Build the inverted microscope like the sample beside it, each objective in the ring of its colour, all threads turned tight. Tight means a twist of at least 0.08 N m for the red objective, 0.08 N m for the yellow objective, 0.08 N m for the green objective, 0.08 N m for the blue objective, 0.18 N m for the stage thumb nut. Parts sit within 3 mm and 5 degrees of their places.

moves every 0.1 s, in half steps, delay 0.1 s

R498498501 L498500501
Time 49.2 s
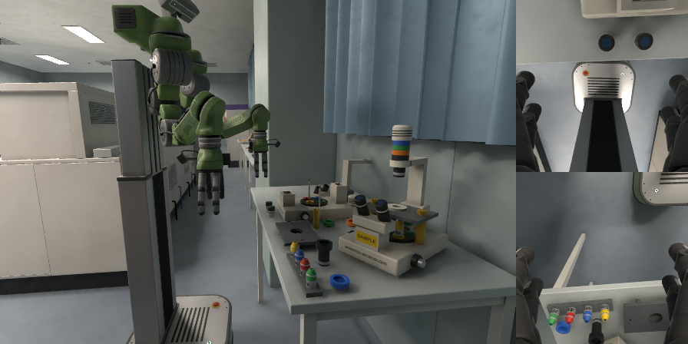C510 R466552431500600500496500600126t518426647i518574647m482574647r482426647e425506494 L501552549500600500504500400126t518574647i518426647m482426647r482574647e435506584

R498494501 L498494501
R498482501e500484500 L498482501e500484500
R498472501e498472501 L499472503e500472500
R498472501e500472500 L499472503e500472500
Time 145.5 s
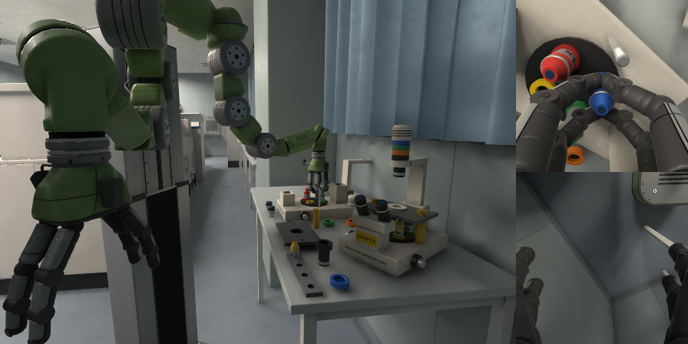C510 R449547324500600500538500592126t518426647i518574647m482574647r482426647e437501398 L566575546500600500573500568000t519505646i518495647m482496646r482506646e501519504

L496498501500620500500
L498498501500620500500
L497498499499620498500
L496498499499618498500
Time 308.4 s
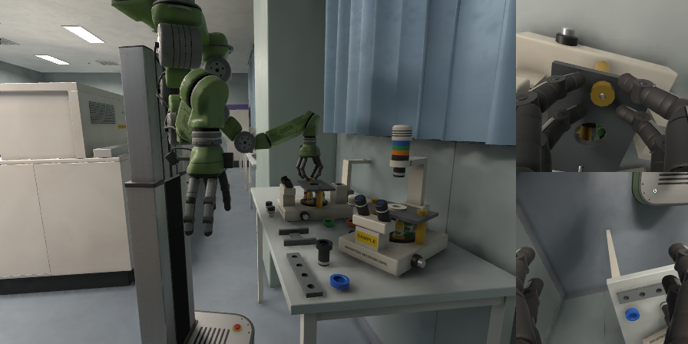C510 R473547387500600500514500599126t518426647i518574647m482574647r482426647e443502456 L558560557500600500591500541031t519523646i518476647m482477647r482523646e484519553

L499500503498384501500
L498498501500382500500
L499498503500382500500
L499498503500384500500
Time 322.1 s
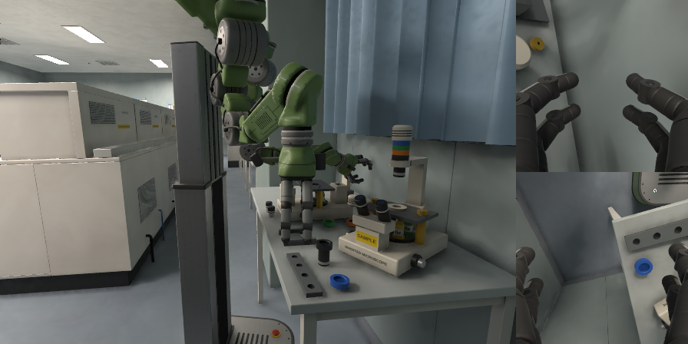C510 R517547377500600500514500599126t518426647i518574647m482574647r482426647e488503446 L617555548580539545546411496046t519531647i518469646m482469647r482531646e493527545

L538538557408448465500
L533542555408446469500
L528548552408442478500
L520552548410438483500
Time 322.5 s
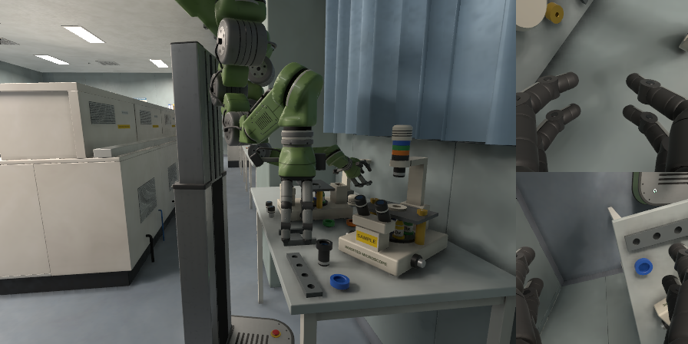C510 R517547377500600500514500599126t518426647i518574647m482574647r482426647e488503446 L625563561575548546509424564046t519531647i518469646m482469647r482531646e502529542

L517556545413434493500
L515562546418430500500
L517566545425428510500
L516570543435430519500
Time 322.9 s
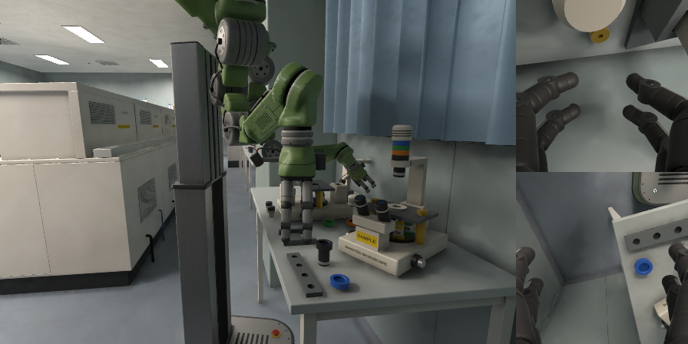C510 R517547377500600500514500599126t518426647i518574647m482574647r482426647e488503446 L629574569561568542471470591046t519531647i518469646m482469647r482531646e516528542

L513558534452446522500
L509542522469466521500
L503520509485484513500
L499504503
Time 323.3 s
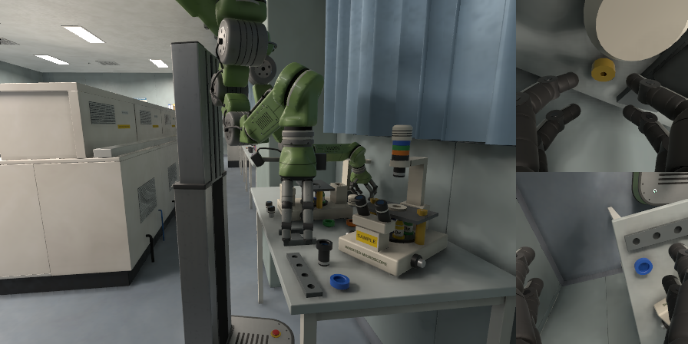C510 R518547377500600500514500599126t518426647i518574647m482574647r482426647e488503446 L632590577532590529433500574046t519531647i518469646m482469647r482531646e536522547

hold
hold
hold
hold
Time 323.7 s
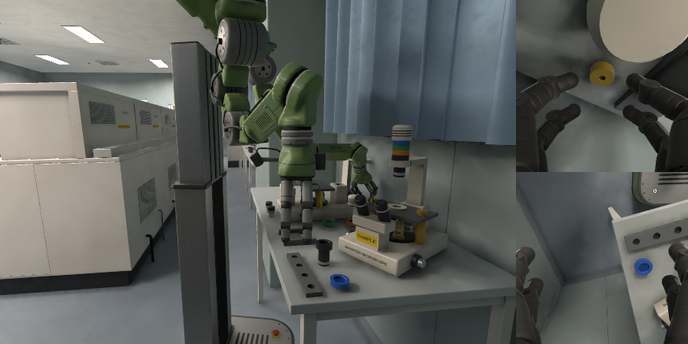C510 R517547377500600500514500599126t518426647i518574647m482574647r482426647e487503446 L631591577530591528431500572046t519531647i518469646m482469647r482531646e538521548

L503510503t500494500i500504500m500505500r500495500
L506520504
L503514503500500500500t500494499i500504500m500505500
Lt500494500i500504500m500505500r500496500
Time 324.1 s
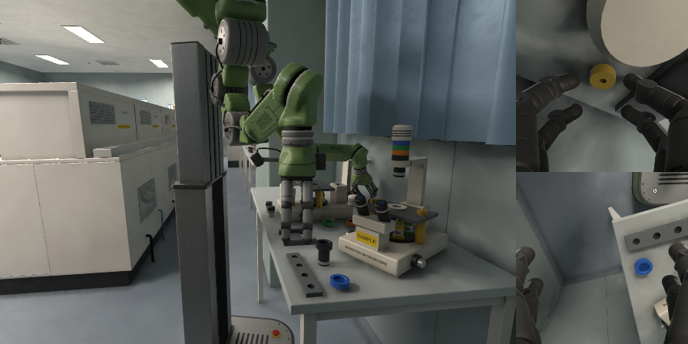C510 R517547377500600500514500599126t518426647i518574647m482574647r482426647e488503446 L632593578529591528431500572039t519527647i518472646m482473647r482528646e539521548

Lt500495500i500504500m500505500r500496500
Lt500495500i500504500m500505500r500496500
Lt500495500i500504500m500505500r500496500
Lt500495500i500504500m500505500r500496500
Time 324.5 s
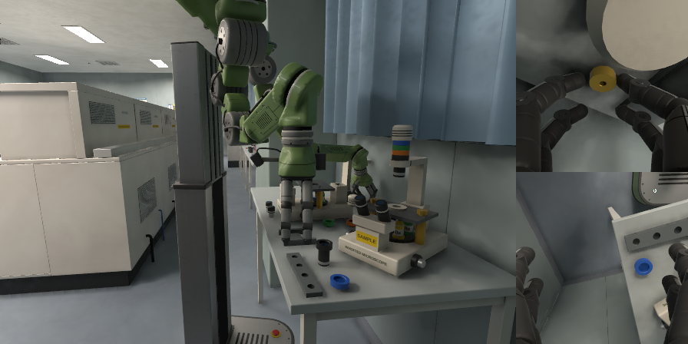C510 R517547377500600500514500599126t518426647i518574647m482574647r482426647e487503446 L632593578529591528431500572029t519521647i518476646m482477647r482524646e539521548

Lt500495500i500504500m500505500r500496500
Lt500509499i500496500m500493500r500505500
Lt500517499i500490500m500487500r500511500
Lt500517499i500489500m500487500
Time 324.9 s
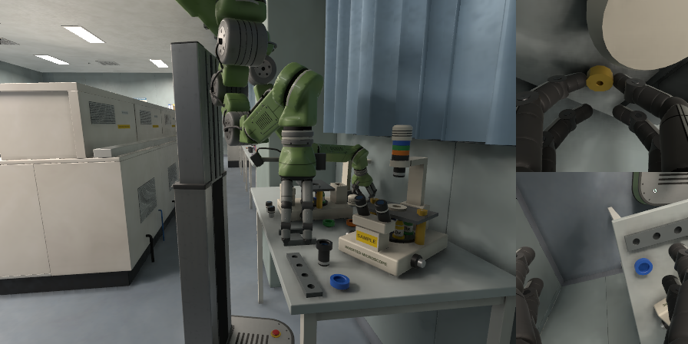C510 R517547377500600500514500599126t518426647i518574647m482574647r482426647e487503446 L632593578529591528431500572025t519518647i518477647m482482647r482520646e539521548

Lt500507500i500494500
Lt500499500
hold
L495490497i500501500
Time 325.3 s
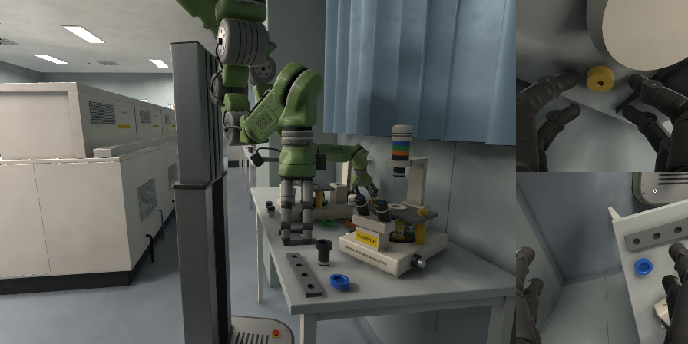C510 R517547377500600500514500599126t518426647i518574647m482574647r482426647e487503446 L632593578529591528431500572047t519532646i518468647m482469647r482531646e539521548

L492478494
L492478494
L495488497
L497496499
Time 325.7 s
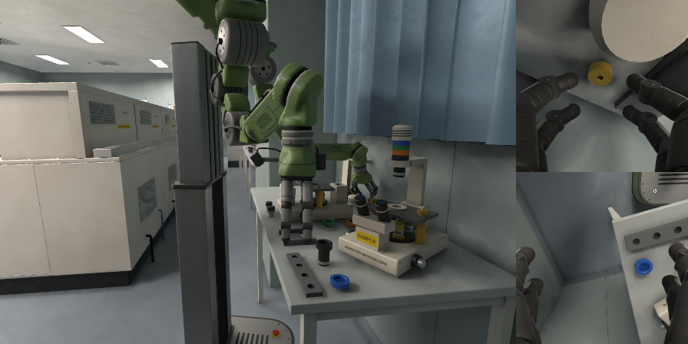C510 R517547377500600500514500599126t518426647i518574647m482574647r482426647e487503446 L631590577529591528431500572046t519531646i518469647m482469647r482531646e538521547

hold
hold
L505512503t500496500i500505500m500505500r500495500
L509524503
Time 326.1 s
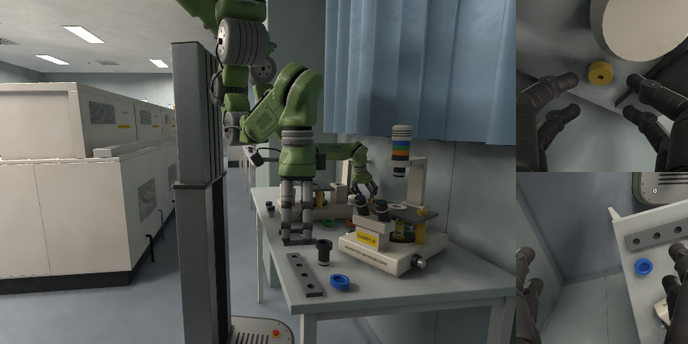C510 R517547377500600500514500599126t518426647i518574647m482574647r482426647e487503446 L632590577529591528431500572045t519531646i518469647m482469647r482531646e538521547

L507518502t500496500i500505500m500505500
Lt500496500i500505500m500505500r500496500
Lt500496500i500505500m500505500r500496500
Lt500496500i500505500m500505500r500496500
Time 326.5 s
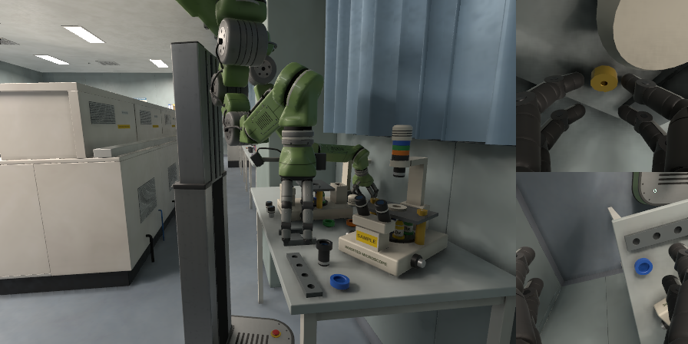C510 R517547377500600500514500599126t518426647i518574647m482574647r482426647e487503446 L633593577529591528431500572034t519525646i518475647m482475647r482525646e540520548

Lt500496500i500505500m500505500r500496500
Lt500496500i500505500m500505500r500496500
Lt500496500i500505500m500505500r500496500
Lt500501500i500502500m500505500r500496500
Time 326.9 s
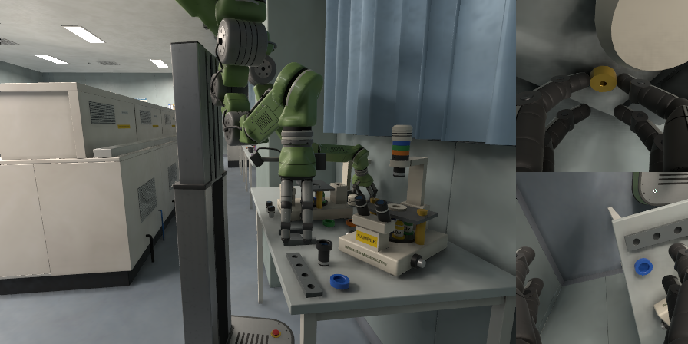C510 R517547377500600500514500599126t518426647i518574647m482574647r482426647e487503446 L633593577529591528431500572024t519521646i518481647m482481647r482520646e540521548

Lt500501500i500500499m500505500r500496500
Lm500505500r500496501
Lm500505500r500496500
Lm500505500r500495500
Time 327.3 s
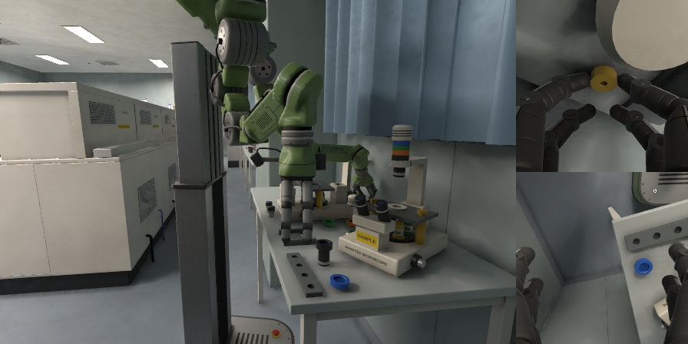C510 R517547377500600500514500599126t518426647i518574647m482574647r482426647e487503446 L633593577529591528431500572025t519522647i518481646m482487647r482516647e540520548

Li500499501m500506500r500494500
Lm500506500r500495500
Lm500505500r500495500
Lr500494500
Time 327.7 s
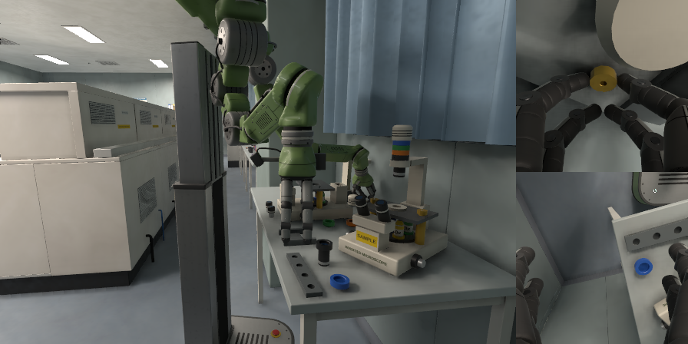C510 R517547377500600500514500599126t518426647i518574647m482574647r482426647e487503446 L633593577529591528431500572026t519522647i518480647m482493647r482510647e540520548

Lr500495500
Lt500493498i500512496m500511495r500490495
Lt500484495i500523491m500522488r500480489
Lt500479491i500530485m500530480r500472482
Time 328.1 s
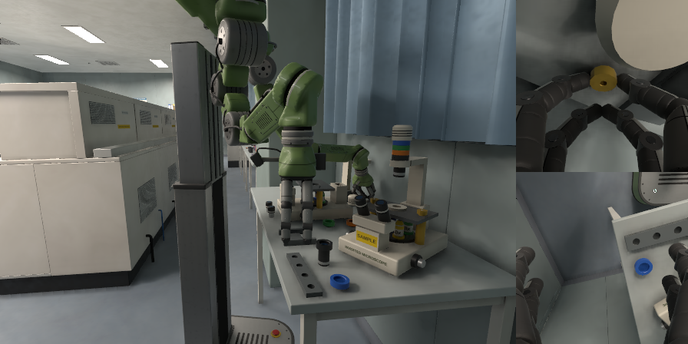C510 R517547377500600500514500599126t518426647i518574647m482574647r482426647e487503446 L633593577529591528431500572023t519521646i518481647m482494647r482507647e540520548

Li500527487m500529481r500473483
Lt500480491i500527487m500529482r500473483
hold
Lt500486494i500519492m500522488r500480489
Lt500491497i500512496m500514493r500488494
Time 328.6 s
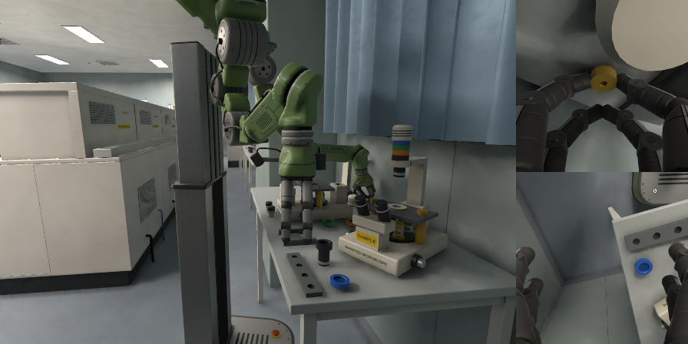C510 R517547377500600500514500599126t518426647i518574647m482574647r482426647e487503446 L633593577529591528431500572019t519519646i518484646m482496646r482506646e540521548

hold
Lr500487494
hold
hold
L496476493506500494500
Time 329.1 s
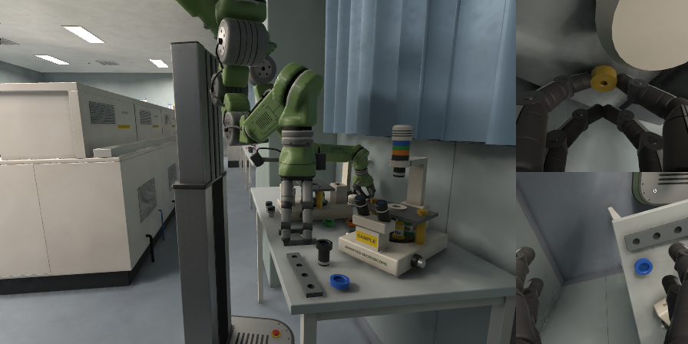C510 R517547377500600500514500599126t518426647i518574647m482574647r482426647e487503446 L633593577529591528431500572020t519519646i518483646m482496646r482507646e540520548

L496452480516500486500
L495438445531502473500
L492432412544502460500t500488496i500515494m500517491r500484492
L483434392547502457500t500486495i500518493m500520489r500481490
